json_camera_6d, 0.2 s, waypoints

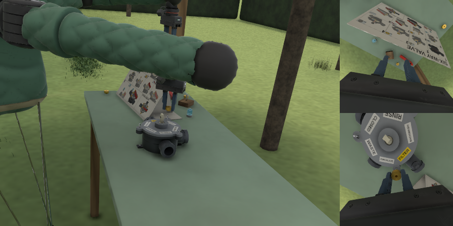R -4 -24 1339, -9 93 36, -95 -19 24, 25. L -3 -352 1613, -9 93 36, -61 -34 72, 43. Base. Camera 596, 9 -93 -36
{"right": {"position": [-0.004, -0.024, 1.339], "rotation": [-0.292, 0.320, -0.901, -0.952, -0.191, 0.241], "gripper": 0.025}, "left": {"position": [-0.003, -0.352, 1.613], "rotation": [-0.789, 0.152, -0.595, -0.607, -0.337, 0.720], "gripper": 0.043}, "base": [0.000, 0.000, 0.000]}

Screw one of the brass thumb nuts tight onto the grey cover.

{"right": {"position": [-0.006, -0.015, 1.344], "rotation": [-0.293, 0.324, -0.899, -0.952, -0.191, 0.241], "gripper": 0.000}, "left": {"position": [-0.003, -0.351, 1.613], "rotation": [-0.789, 0.151, -0.595, -0.607, -0.336, 0.720], "gripper": 0.043}, "base": [0.000, 0.000, 0.000]}
